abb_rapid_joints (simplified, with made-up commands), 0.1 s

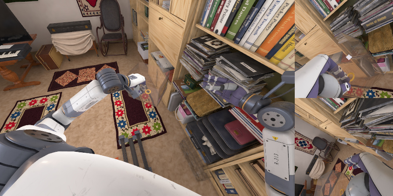R joints 23 28 -12 126 -123 61 -87, 523 -68 1160, 10 99 -9, 94 -12 -31, 96, tips 15 -12 123, 21 106 124, 4 106 125, -13 107 122, -28 104 102. L joints 18 48 -17 137 37 -78 31, 482 208 1036, 24 -8 -97, -93 27 -25, 0, tips 15 -38 124, 20 -51 126, 6 -49 125, -12 -46 121, -28 -49 109. Torso joints 750. Head 22 50. Camera 122 29 1457, 59 24 -77, 38 -93 0
T_ROB_R: MoveAbsJ [22.8,27.8,-12.2,126.0,-122.5,61.3,-86.9], v10, fine, tool0;
T_ROB_R: g_MoveTo 96.0;
T_ROB_R: Set_thumb [14.9,-12.0,123.1];
T_ROB_R: Set_index [21.1,105.6,124.2];
T_ROB_R: Set_middle [3.9,106.3,125.3];
T_ROB_R: Set_ring [-12.6,106.7,121.6];
T_ROB_R: Set_little [-28.2,104.3,102.2];
T_ROB_L: MoveAbsJ [18.1,47.9,-16.6,136.9,36.5,-78.0,30.9], v10, fine, tool0;
T_ROB_L: g_MoveTo 0.0;
T_ROB_L: Set_thumb [15.3,-38.0,123.9];
T_ROB_L: Set_index [19.6,-51.1,125.7];
T_ROB_L: Set_middle [5.6,-48.6,124.9];
T_ROB_L: Set_ring [-12.1,-46.1,121.4];
T_ROB_L: Set_little [-28.0,-48.8,109.3];
Set_torso [750.0];
Set_head [22.2,50.1];

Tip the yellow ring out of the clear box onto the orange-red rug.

T_ROB_R: MoveAbsJ [22.8,27.8,-12.2,126.2,-122.7,61.4,-86.7], v400, fine, tool0;
T_ROB_L: MoveAbsJ [18.0,47.9,-16.5,137.1,36.3,-78.0,30.9], v400, fine, tool0;
T_ROB_L: Set_thumb [17.5,-68.9,108.9];
T_ROB_L: Set_index [19.5,-31.7,116.7];
T_ROB_L: Set_middle [4.4,-40.4,120.5];
T_ROB_L: Set_ring [-11.5,-43.5,120.1];
T_ROB_L: Set_little [-27.9,-48.7,109.3];
